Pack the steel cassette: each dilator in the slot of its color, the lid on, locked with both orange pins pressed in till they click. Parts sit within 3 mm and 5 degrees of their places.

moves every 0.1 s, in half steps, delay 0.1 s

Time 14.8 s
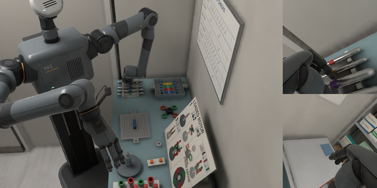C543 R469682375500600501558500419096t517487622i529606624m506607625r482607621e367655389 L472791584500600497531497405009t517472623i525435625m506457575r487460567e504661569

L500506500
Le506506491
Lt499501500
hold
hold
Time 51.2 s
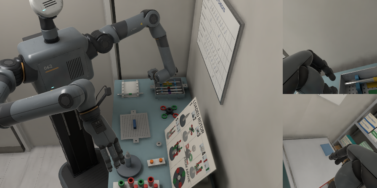C543 R469682375500600501558500419096t517487622i529606623m506607625r482607621e367655389 L514779583500595530544527414003t516468624i525439625m506456574r487459566e506660566

L406498468484502501500
L404500466484502501500
L404498466484502501500
L408500468486502502500
L412504469486502502500
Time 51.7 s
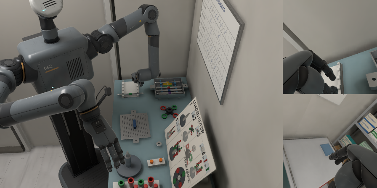C543 R469682375500600501558500419096t517487622i529606623m506607625r482607621e367655389 L488779573500599515541513410003t517468624i525439625m506456575r487459567e504654567

L427512474484502501500
L448522481486504502500
L471528491488502502500
L488526498492502501500
L500518502496502499500
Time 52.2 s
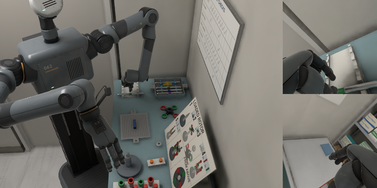C543 R469682375500600501558500419096t517487622i529606624m506607625r482607621e367655389 L473784568500600502539502408003t517468624i525439625m506456575r487459567e504658568

L500508500
hold
hold
L501508496t500502500i500499500
L501518494
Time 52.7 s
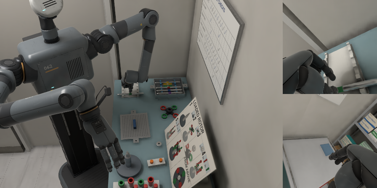C543 R469682375500600501558500419096t517487622i529606623m506607625r482607621e367655389 L473786568500600501538501408003t517468624i525439625m506456575r487459567e505660568

L501526496
L500530498498500500500
L500526498
L500516500
hold
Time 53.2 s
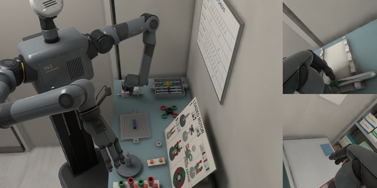C543 R469682375500600501558500419096t517487622i529606624m506607625r482607621e367655389 L473793567500600500538500408006t517469624i525438625m506456575r487459567e505667568

L498502500
hold
hold
Lt500497500i500502500
Lt500495500i500505500
Lt500495500
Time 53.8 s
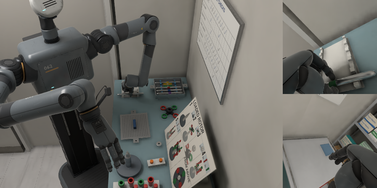C543 R469682375500600501558500419096t517487622i529606624m506607625r482607621e367655389 L473793567500600500538500408004t517468624i525439625m506456575r487459567e505668568

Lt500495500i500505500
Lt500497499i500503499
Lt501493497i500508497m500500498r500500498
Lt501488496i499512495m500500497r500500497
Lt501487496i499512495m500500497r500500497
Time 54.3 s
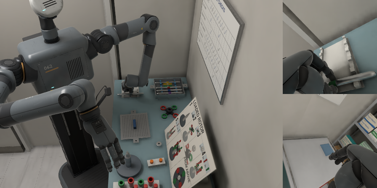C543 R469682375500600501558500419096t517487622i529606623m506607625r482607621e367655389 L473793567500600500538500408000t517465623i524442625m506456574r487459566e505668568

Lt502487496i499512495m500500497r500500497
L500496500m500500497r500500497
L500492500m500500497r500500497
L500480500m500500497r500500497
L500464500
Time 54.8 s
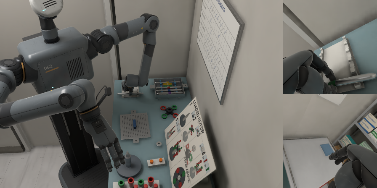C543 R469682375500600501558500419096t517487622i529606623m506607625r482607621e367655389 L473792567500600500538500408000t516465623i524443625m506456569r487459561e505667568

L506450503i499512495m500500497r500499497
L515440507
L538450513t504488496m500500497r500499498
L562468518502498500500
L583486526
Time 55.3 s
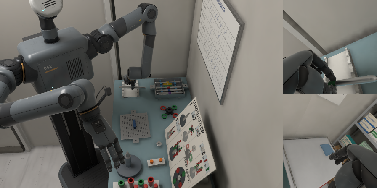C543 R469682375500600501558500419096t517487622i529606624m506607625r482607621e367655389 L479779569500600500538500408000t516464623i524443624m506456564r487458557e503652567

L594498530
L596502532500498500500
L596500532
L596498532502498498500
L594498530
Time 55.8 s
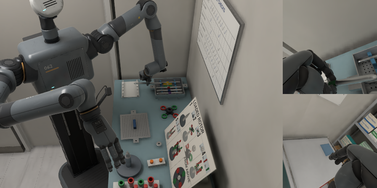C543 R469682375500600501558500419096t517487622i529606623m506607625r482607621e367655389 L505778577500600502540502408000t516464623i524443625m506456564r487458557e502647566

L594500530500498500500
L592502530500498500500
L590504531502498498500
L583508528502498498500
L561516520
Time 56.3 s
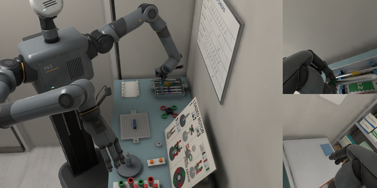C543 R469682375500600501558500419096t517487622i529606623m506607625r482607621e367655389 L533780587499600503543503410000t516464623i524443625m506456564r487458557e504655567

L540526513502498498500
L519528505
L504522501
L498510500
L498502500
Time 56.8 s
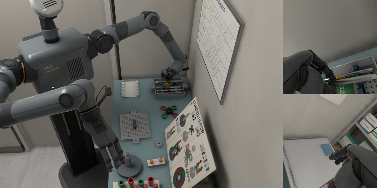C543 R469682375500600501558500419096t517487622i529606623m506607625r482607621e367655389 L538786588499600504543504410000t516464623i524443625m506456564r487458557e506663567

hold
hold
L500506500
L500514500500498500500
L498520498e508518491
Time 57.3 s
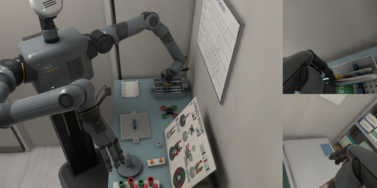C543 R469682375500600501558500419096t517487622i529606624m506607625r482607621e367655389 L538787588500600504544504410000t516464623i524443625m506456564r487458557e506664567

L500520498e505516493
L500516498
L498514502t505488496i499513495m500499499r500499499
L500512500
L500508500
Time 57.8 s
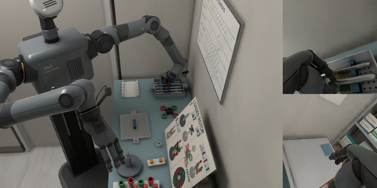C543 R469682375500600501558500419096t517487622i529606624m506607625r482607621e367655389 L538792588500600504544504410000t517465623i524443625m506456563r486458557e507669566

L500504500
hold
hold
hold
L498500500t503491497i499510496
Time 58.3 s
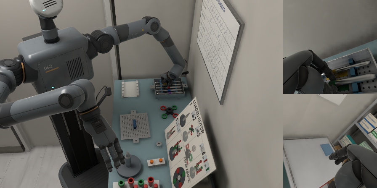C543 R469682375500600501558500419096t517487622i529606624m506607625r482607621e367655389 L538793588500600504544504410000t517465623i524443625m506455563r486457556e507670566

Lt501497499i500503499
Lt500501500i500499500
Lt500501500i500499500
Lt500502500i500498500
hold
Lt500502500
L500494498t500502500
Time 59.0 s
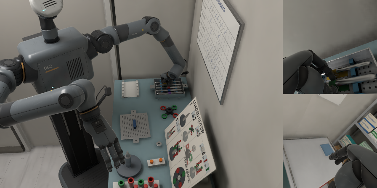C543 R469682375500600501558500419096t517487622i529606624m506607625r482607621e367655389 L538793588500600504544504410002t517466623i525440625m506455563r486457556e507670566

L500488498
L500476498t500502501
L500462500
L500446500m500501503r500501503
L500436500i500499500m500500506r500502506
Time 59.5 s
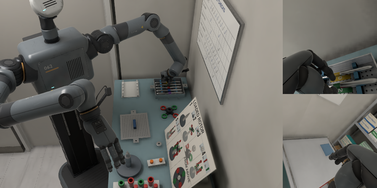C543 R469683375500600501558500419096t517487622i529606624m506607625r482607621e367655389 L538786588500600504544504410004t517468624i525440625m506455563r486457556e506665566

L500444500m500500506r500503507
L498460502m500500506r500501506
L500478502m500500505r500500504
Lm500500505r500500503
L500500500m500500503
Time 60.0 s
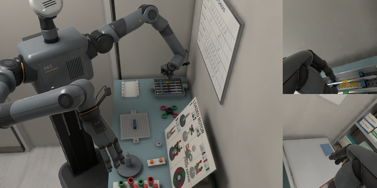C543 R469682375500600501558500419096t517487622i529606623m506607625r482607621e367655389 L538775588500600504544504410005t517469624i525439625m506456572r487460565e504654567

hold
hold
Lt500505501i501493502m500500505
Lt500518502i502479503m500495522
Lt500533500i503465500m500473542
Lt500537497i503465496m500448542
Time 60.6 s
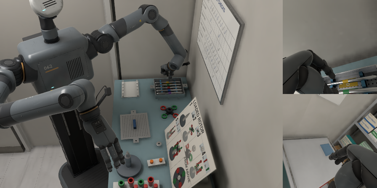C543 R469682375500600501558500419096t517487622i529606624m506607625r482607621e367655389 L538775588500600504544504410015t517475625i526430627m506456583r487460566e504654567

Lt500527496i502476496m500446525
Lm500467506
Lm500484500
hold
Lm500496500
